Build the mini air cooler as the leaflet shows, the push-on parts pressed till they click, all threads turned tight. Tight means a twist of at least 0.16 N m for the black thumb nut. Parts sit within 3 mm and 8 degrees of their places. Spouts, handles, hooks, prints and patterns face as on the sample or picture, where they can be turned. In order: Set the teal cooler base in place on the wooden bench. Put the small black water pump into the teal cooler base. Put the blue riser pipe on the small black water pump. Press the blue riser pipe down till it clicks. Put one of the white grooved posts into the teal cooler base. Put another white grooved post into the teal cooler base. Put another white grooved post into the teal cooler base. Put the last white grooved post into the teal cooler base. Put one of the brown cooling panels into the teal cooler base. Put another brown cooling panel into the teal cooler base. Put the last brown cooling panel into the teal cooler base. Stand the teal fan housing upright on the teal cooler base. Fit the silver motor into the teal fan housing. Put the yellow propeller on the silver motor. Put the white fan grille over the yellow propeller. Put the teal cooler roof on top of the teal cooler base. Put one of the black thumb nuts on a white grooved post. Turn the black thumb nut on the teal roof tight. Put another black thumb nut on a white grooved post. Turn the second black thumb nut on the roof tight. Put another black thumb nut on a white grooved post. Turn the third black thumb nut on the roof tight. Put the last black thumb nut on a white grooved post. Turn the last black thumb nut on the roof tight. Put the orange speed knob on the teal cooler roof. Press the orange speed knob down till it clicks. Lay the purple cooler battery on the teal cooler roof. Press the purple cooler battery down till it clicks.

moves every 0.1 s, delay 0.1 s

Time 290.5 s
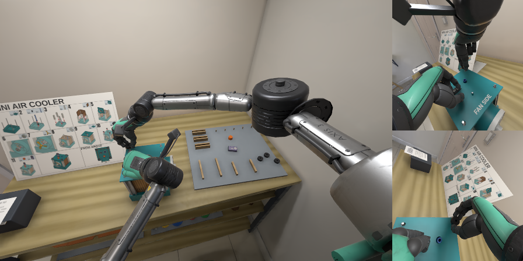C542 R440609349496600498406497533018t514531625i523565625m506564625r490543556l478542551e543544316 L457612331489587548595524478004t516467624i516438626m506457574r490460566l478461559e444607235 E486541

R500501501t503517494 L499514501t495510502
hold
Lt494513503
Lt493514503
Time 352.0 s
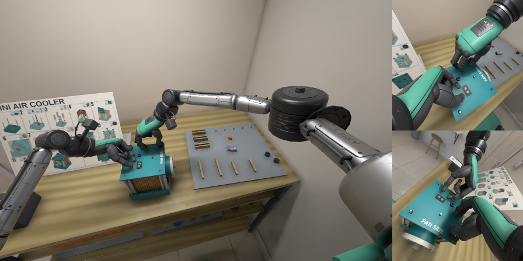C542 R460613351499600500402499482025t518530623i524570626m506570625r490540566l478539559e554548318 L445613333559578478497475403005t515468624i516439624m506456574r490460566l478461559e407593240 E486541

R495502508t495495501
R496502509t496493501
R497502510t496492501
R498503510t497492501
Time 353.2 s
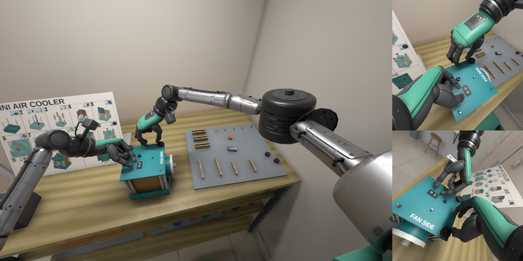C542 R459612357499600501402499482031t512525624i524570626m506570625r490540566l478539559e549549317 L446613333559577477496475403005t515468624i516440624m506456574r490460566l478461559e407593239 E486541

R507503504t504491501
R507503503t505490502 Li493468501
R508503501
R508503500t505489502
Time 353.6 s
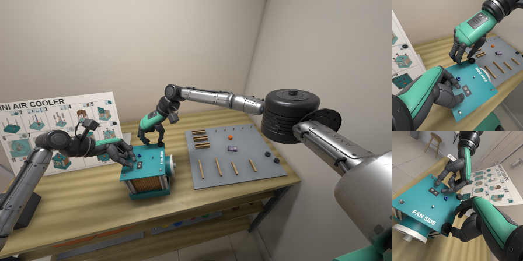C542 R461613358499600501402499482030t512525624i524570626m506570625r490540566l478539559e550549317 L446613333559577477496475403005t515468624i516440624m506456574r490460566l478461559e407593239 E486541

R499501502500500500500t506488501 Li492468502
Rt508487501 Li492468502
hold
Rt507496500
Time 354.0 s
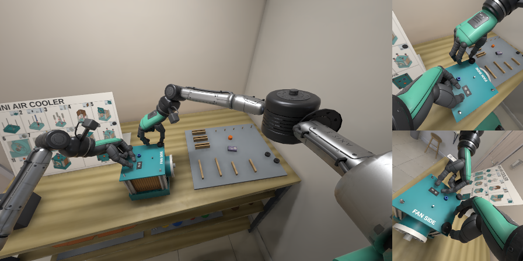C542 R461612358499600501402499482038t514517625i524570626m506570625r490540566l478539559e550549317 L446613333559577477496475403005t515468624i516440624m506456574r490460566l478461559e407593239 E486541

Rt506499500
Rt506501500
Rt506502500
R500501501t506503500
R502500501t506504500
R504498500t506505500 Li492469502
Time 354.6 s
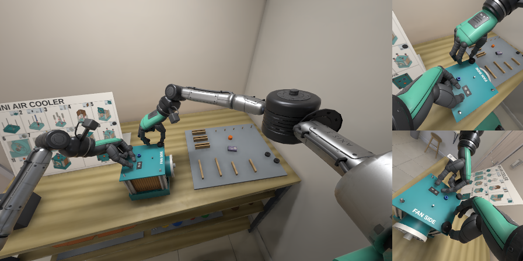C542 R461612358499600501402499482037t515518625i524570626m506570625r490540566l478539559e551549317 L446613333559577477496474403005t515468624i516440624m506456574r490460566l478461559e407593239 E486541

R506496499t506505500
R508495496499499499500
R510496494499498498500t506502500
R509500493499494498500 Li492468502
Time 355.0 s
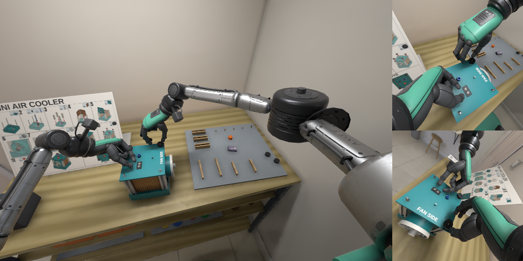C542 R464611357499600501402499481032t517523625i524570626m506570625r490540566l478539559e554549317 L446613333559577477496474403005t515468624i516441624m506456574r490460566l478461559e407593239 E486541

R507503496499490499500t501501500
R503506499499486499500t496500500
R501507501500484500500t495499500 Li493469501
R499507502500485500500
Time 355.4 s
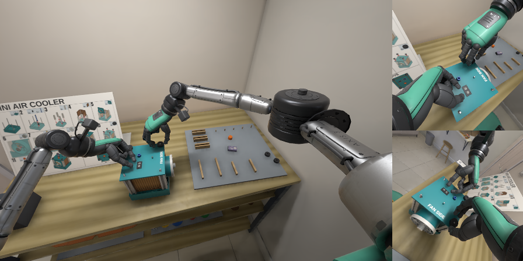C542 R467611355501600500406501466031t518524625i524570626m506570625r490540566l478539559e554549317 L445613333559578478497475403005t515468624i516440625m506456574r490460566l478461559e407593239 E486541

R499506502499487500500 Li492468501
R499505502499490499500
R499504502500494499500
Li492467501
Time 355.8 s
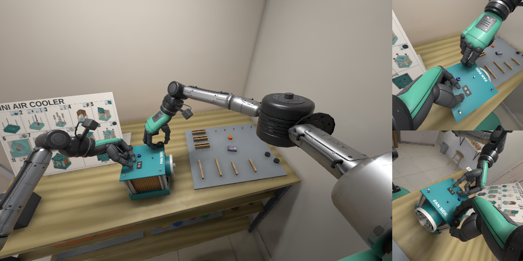C542 R467613355501600500412501452032t515523625i524570626m506570625r490540566l478539559e548551317 L445613333559578478497475403005t515468624i516440624m506456574r490460566l478461559e407593239 E486541

R499501503
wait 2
Rt500502500i500498500
Rt500506500i500494500m500495500
Ri500494500
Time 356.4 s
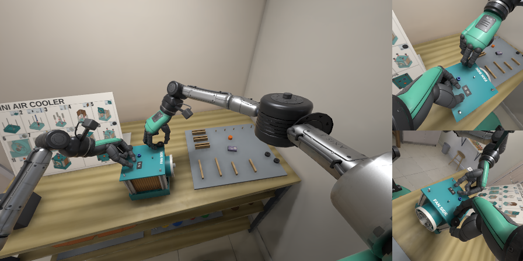C542 R467613355501600501413501450032t515523625i524570626m506570625r490540566l478539559e547551317 L445613333559578478496475403005t515468624i516440624m506456574r490460566l478461559e407593239 E486541

Rt499506500i500493500m500495500
Rt500500499i500493499m500495500
Ri500493499m500495500
Ri500499499m500498500
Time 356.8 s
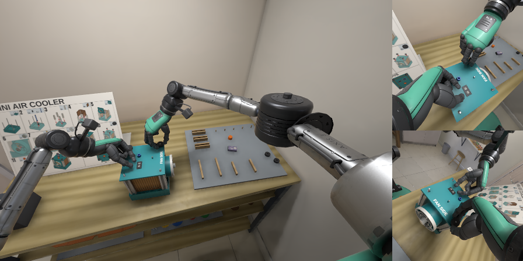C542 R467613355501600501413501450021t515526625i524562626m506563625r490540566l478539559e547551317 L445613333559578478497475403005t515468624i516440624m506456574r490460566l478461559e407593239 E486541

Rt501516497i499494498m500496498r500500499l500500499
Rt502527492i498489496m500492496r500500497l501500497
Rt503534487i497485494m499487493
Rt503531487i497484494r500500497l501501497
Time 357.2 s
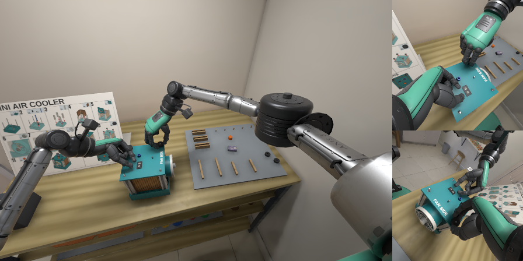C542 R467613355501600501413501451018t515529624i524561625m506562625r490540564l479539557e547551317 L445613333559578478497475403005t515468624i516440624m506456574r490460566l478461559e407593239 E486541

Rt502523492i497488496m500490496r500500497 Li492467501
Rt502524492i497487496l500500498
Rt502522493i498488496m500491496r500500497l500500498
Rl500500498
